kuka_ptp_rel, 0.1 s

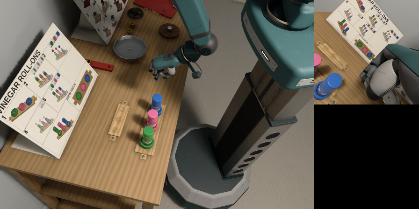R joints 19 72 138 -74 0, 373 -92 187, 12 -4 -99, 94 -32 12, 0, tips 22 44 80, 17 48 124, 7 44 75. Torso joints 971. Base. Camera 577 514 987, -18 -52 -84, -97 22 8

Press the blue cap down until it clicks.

PTP_REL {A1 2.01, A2 -2.03, A3 1.02, A4 0.98, A5 0.12}
